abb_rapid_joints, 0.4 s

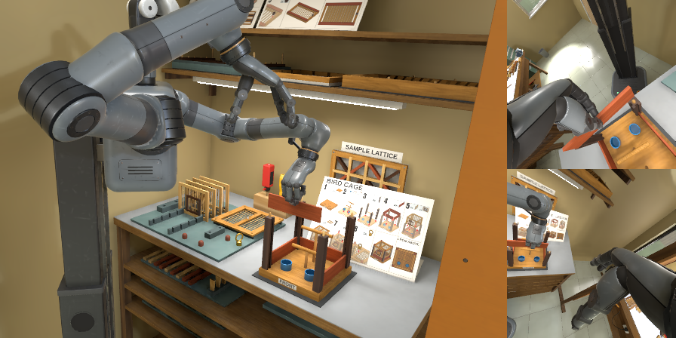R joints 99 138 -52 139 -58 82 -149, 301 -242 1440, 0 0 -100, 100 0 0, 96, tips 17 -13 122, 29 106 123, 6 107 125, -18 107 121. L joints 57 37 -50 101 93 -98 -72, 494 39 1135, 17 14 -97, 77 60 22, 1, tips 21 -31 125, 24 -50 121, 6 -48 119, -12 -33 68. Torso joints 857. Camera 95 -1092 1588, 22 93 -29, 98 -21 6
T_ROB_R: MoveAbsJ [98.8,138.5,-52.0,138.7,-58.4,81.8,-148.9], vmax, fine, tool0;
T_ROB_R: g_MoveTo 96.0;
T_ROB_R: Set_thumb [16.9,-12.7,121.9];
T_ROB_R: Set_index [29.1,106.0,123.5];
T_ROB_R: Set_middle [5.6,107.0,124.6];
T_ROB_R: Set_ring [-18.0,106.8,121.1];
T_ROB_L: MoveAbsJ [57.2,37.0,-50.3,100.7,92.8,-97.6,-72.4], vmax, fine, tool0;
T_ROB_L: g_MoveTo 0.9;
T_ROB_L: Set_thumb [20.5,-31.4,125.2];
T_ROB_L: Set_index [23.8,-49.8,121.4];
T_ROB_L: Set_middle [5.6,-47.8,119.2];
T_ROB_L: Set_ring [-12.5,-33.4,67.7];
Set_torso [857.1];

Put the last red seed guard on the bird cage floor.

T_ROB_R: MoveAbsJ [98.9,138.6,-52.2,138.7,-58.4,81.8,-149.1], vmax, fine, tool0;
T_ROB_R: Set_thumb [16.8,-12.7,121.9];
T_ROB_R: Set_index [29.1,105.9,123.5];
T_ROB_L: MoveAbsJ [57.0,35.0,-51.7,98.4,90.8,-96.0,-73.5], vmax, fine, tool0;
T_ROB_L: g_MoveTo 0.0;
T_ROB_L: Set_thumb [21.6,-48.9,120.3];
T_ROB_L: Set_index [22.7,-41.7,117.3];
T_ROB_L: Set_middle [5.6,-42.3,115.9];
T_ROB_L: Set_ring [-12.8,-33.4,67.2];
